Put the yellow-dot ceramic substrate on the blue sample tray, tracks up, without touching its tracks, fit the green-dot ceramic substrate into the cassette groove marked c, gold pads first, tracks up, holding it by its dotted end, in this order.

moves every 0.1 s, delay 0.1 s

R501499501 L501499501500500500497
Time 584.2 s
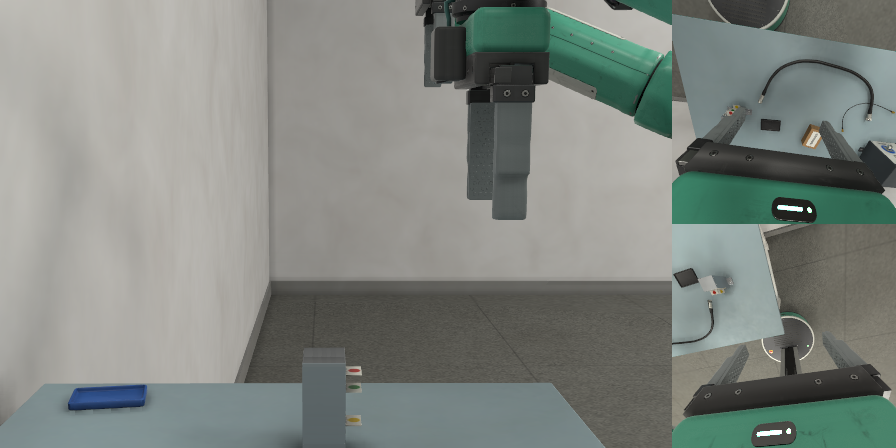C508 R528496481500600500502500600110e553463568 L527520388500600500497500400110e578505321

L501500502500502500500
L502501503500504499497e497498501
Re499501499 L502504504499508497500e497494502
L502506506499513495497e496491503
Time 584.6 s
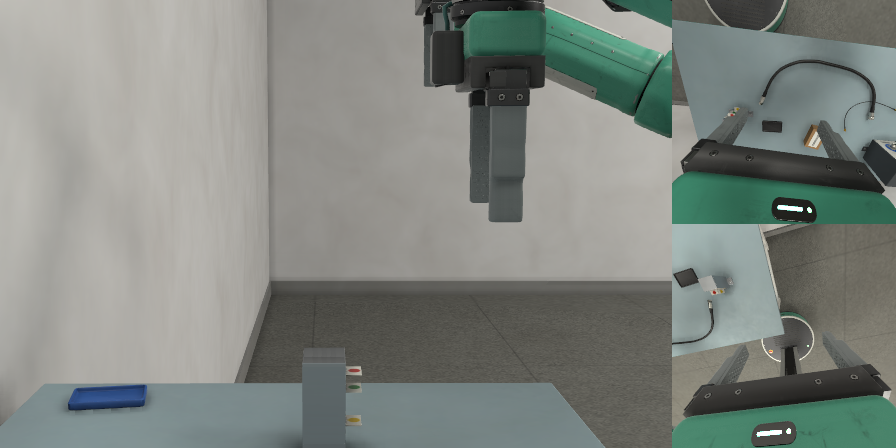C508 R528495481500600500502500600110e553463568 L527522389502600500490500401104e578504321

Re499501499 L503509507499518493500e493490505
L503511507498521492497e491489507
L503512508497523491500e489488508
L504513508496524491497e488484510
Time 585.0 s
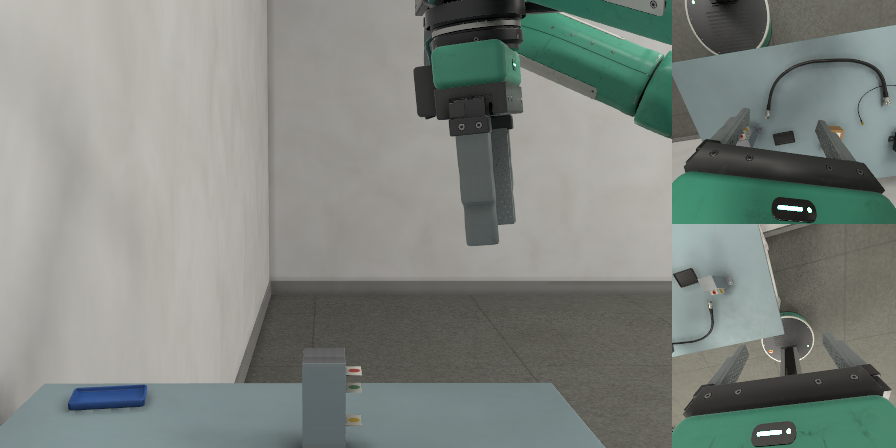C508 R528496481500600500502500600110e553463568 L528526391512599495464500407098e576500323

L504513507495524492500e488483511
L504512507495524493497e487485512
L503512506494524493500e487482513
L503513506493524494497e486480516
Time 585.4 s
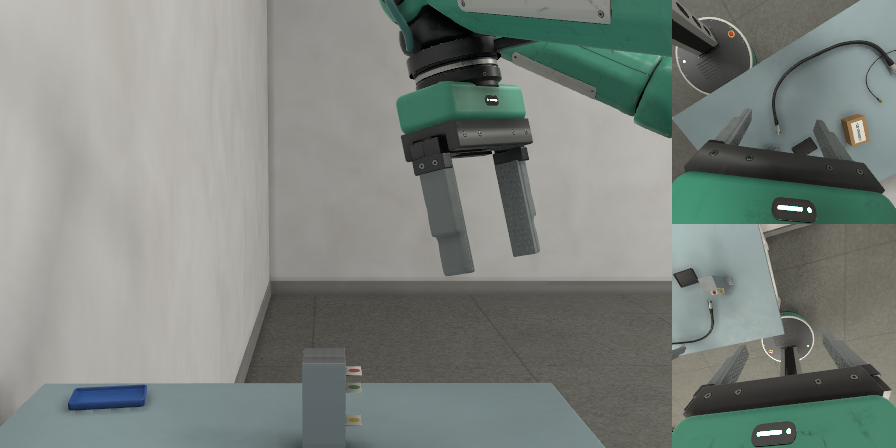C508 R528495481500600500502500600110e553463568 L529533394521596479429500429092e570491329

L503513507492524495500e486479517
L503512507492524495497e486477519
L503512508492524496500e486477521
L502513508492524497497e487476522
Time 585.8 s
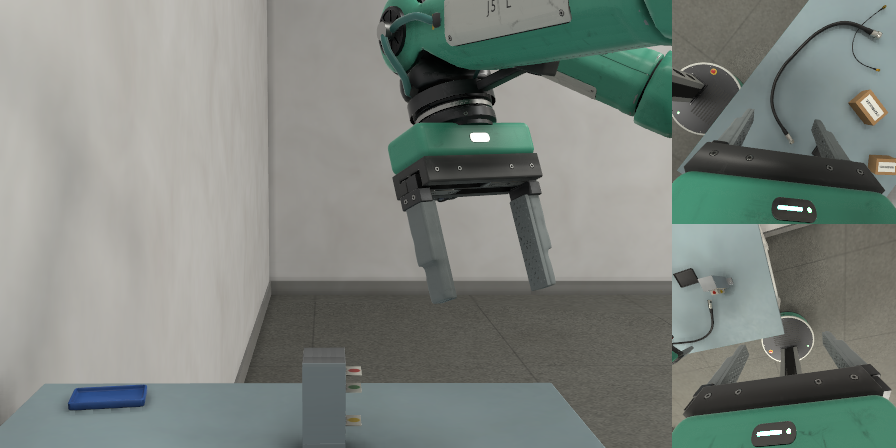C508 R528496481500600500502500600110e553463568 L530539396518591463410500456086e566483334

L501513508491524497500e486476525
L501512509491523498497e487474527
L501512510491523499500e487475529
L500512510490524500497e486484528
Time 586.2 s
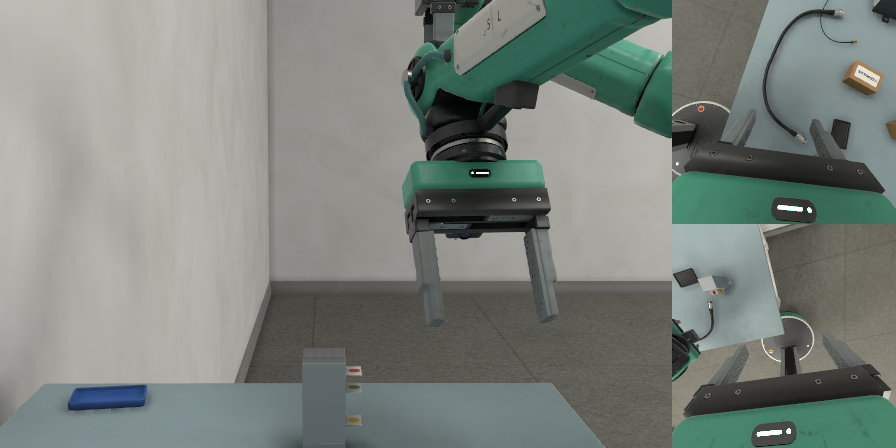C508 R528496481500600500502500600110e553463568 L530545400505584446400500491080e560472345

L499513511491525501500e486493525
L499513512491525502497e485500523
L499512513491524503500e485502522
L498513514491523504497e485503523
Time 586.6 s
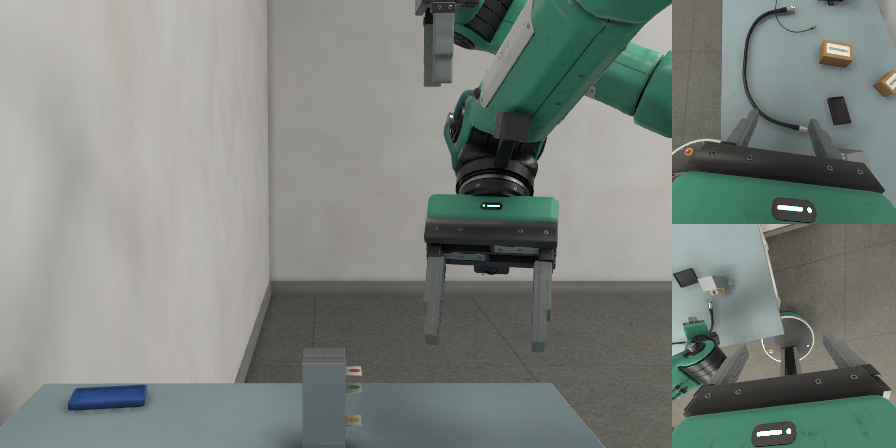C508 R528495481500600500502500600110e553463568 L529552405478574437406500533074e552468358

L497512515492524504500e487502523
L497512515492524505497e488503522
L496512515493524506500e489503523
L495512516493524506497e489507519
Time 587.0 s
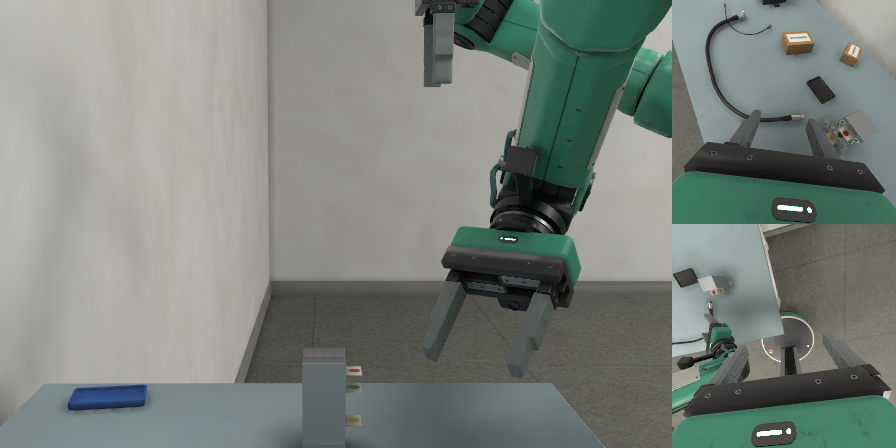C508 R528496481500600500502500600110e553463568 L527557411453565440421500561068e548468366

L495511517493524507500e489512515
L494512517494524508497e490511515
L492511516495524508500e493506516
L491511516496524508497e494504515
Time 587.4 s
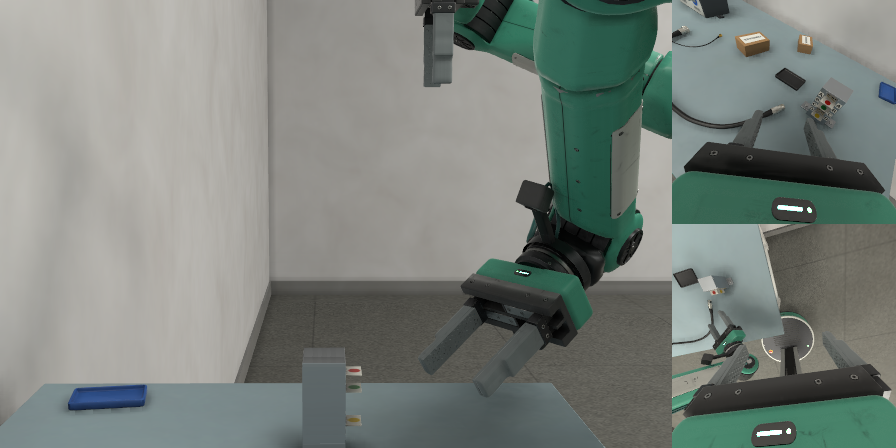C508 R528496481500600500502500600110e553463568 L523563419425552460453500588062e543472376

L491511515497523508500e495511504
L489510513498523508497e498520488
L489508509499519508500e500521478
L489505506499515507497e502518477
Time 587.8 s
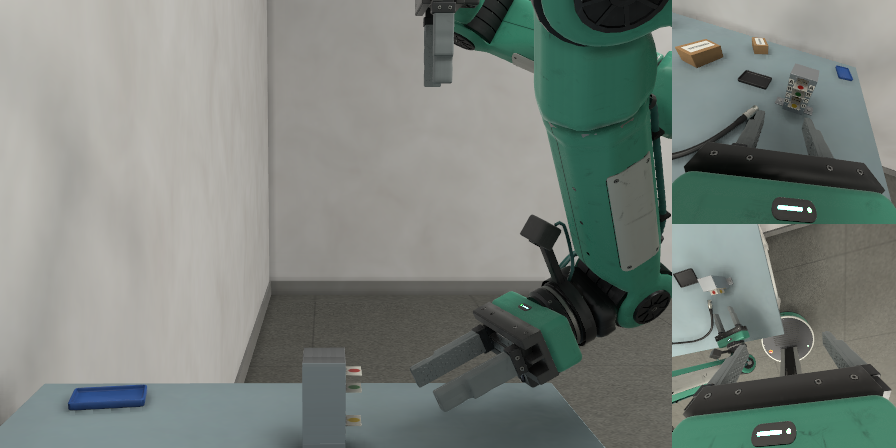C508 R528496481500600500502500600110e553463568 L519568425410541485484500599056e542479373

L491504504499511505500e504516478
L494502502500508503497e505510483
Le503504490
L500499501500501501497
